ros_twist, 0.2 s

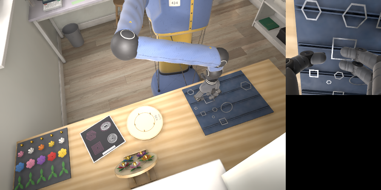R 627 73 828, 0 0 -100, -27 96 0, 27, tips 0 -26 158, 15 24 160, -15 23 160. Base. Camera 1193 -224 1848, -53 -8 -84, 7 99 -13

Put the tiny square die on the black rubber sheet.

twist: {linear: {x: 0.125, y: -0.151, z: -0.005}, angular: {x: 0.05, y: 0.06, z: 0.57}}
gripper: {position: 0.020}
thumb: {thumb_x: 0.000, thumb_y: 0.003, thumb_z: -0.001}
index: {index_x: 0.000, index_y: -0.014, index_z: 0.000}
middle: {middle_x: 0.000, middle_y: -0.019, middle_z: 0.000}
cmd_vel: {linear: {x: 0.000, y: 0.000}, angular: {z: 0.00}}
